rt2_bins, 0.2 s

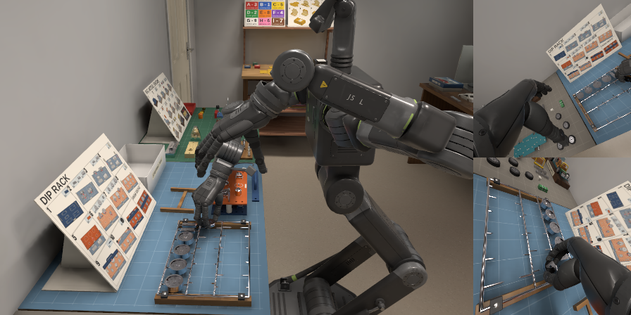R 387 188 46, 0 0 -100, 64 77 0, 21, tips 16 29 124, 24 64 126, 6 64 125, -10 43 56, -22 42 51. L 305 473 370, 0 0 -100, -100 0 0, 96, tips 15 12 123, 21 -106 124, 4 -106 125, -13 -107 122, -28 -104 102. Base. Camera 273 1121 687, 3 -91 -42, -100 -4 0

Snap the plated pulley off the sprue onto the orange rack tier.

0 126 122 134 128 128 139 240 127 123 130 129 131 129 128 130 129 128 128 128 128 128 128 128 128 128 128 128 128 0 128 128 128 128 128 128 128 128 128 128 128 128 128 128 128 128 128 128
